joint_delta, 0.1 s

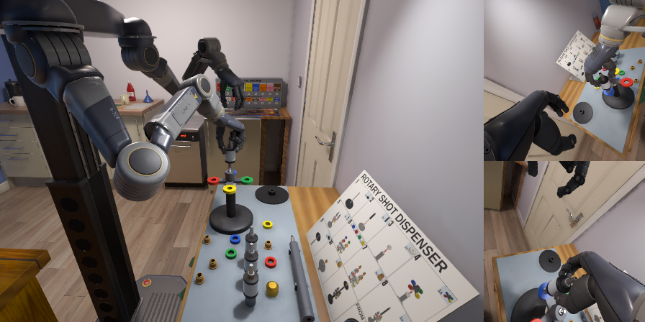R joints 27 50 -80 111 31 -81 36, 419 21 263, 0 0 -100, 81 59 0, 27, tips 15 25 124, 24 67 125, 6 67 125, -10 42 56, -22 42 51. L joints 64 56 -58 123 67 -95 5, 412 202 373, 0 0 -100, -83 56 0, 44, tips 15 -17 124, 24 -76 125, 6 -76 125, -10 -40 66, -22 -39 59. Torso joints 789. Base. Camera 485 -734 565, -3 91 -42, 100 4 0

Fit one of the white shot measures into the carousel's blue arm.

R507488488493487513496485t502520495i498491497m499490497r500499501l501499500 Lt500500500i500500500m500500500r500500500l501500499 B500500500
